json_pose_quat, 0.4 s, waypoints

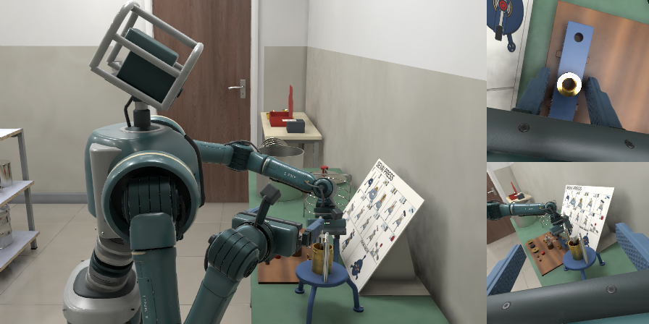R 301 -279 324, 60 79 -7, 80 -61 -3, 110. L 526 136 20, -6 -37 -93, -99 16 0, 44. Base. Camera 88 -1098 655, 15 96 -26, 99 -15 0
{"right": {"position": [0.301, -0.279, 0.324], "rotation": [0.313, -0.660, -0.315, -0.606], "gripper": 0.110}, "left": {"position": [0.526, 0.136, 0.020], "rotation": [0.145, 0.636, -0.748, 0.123], "gripper": 0.044}, "base": [0.000, 0.000, 0.000]}

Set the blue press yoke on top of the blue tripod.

{"left": {"position": [0.527, 0.135, 0.021], "rotation": [0.145, 0.636, -0.747, 0.124], "gripper": 0.000}}
